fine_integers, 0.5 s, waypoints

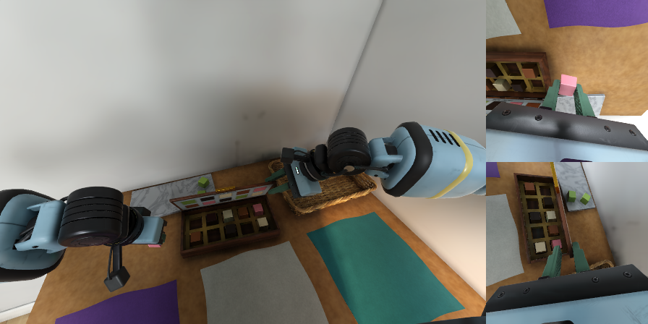R 502 -119 149, 30 55 -78, 90 10 42, 22. L 416 194 85, 27 -2 -96, 11 99 1, 28. Base. Head -6 43. Camera 200 -8 526, 73 -7 -68, -10 -99 0
50229,-11864,14882,-17757,-22458,-9925,2243,41622,19412,8545,1586,28642,-125,2804,0,0,0,-1006,7489

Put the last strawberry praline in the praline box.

50226,-11865,14878,-17753,-22456,-9929,2243,41113,14197,8372,-1644,28630,330,2693,-19,-10,1,-1031,7484
